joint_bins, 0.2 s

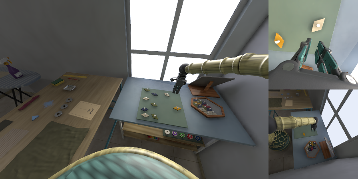R joints 114 13 43 79 127 59 -49, 866 -34 87, 0 1 -100, 100 8 0, 23. Torso joints 614. Camera 125 37 669, 67 33 -67, 45 -89 0

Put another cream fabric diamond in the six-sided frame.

126 119 128 126 130 126 150 52 128
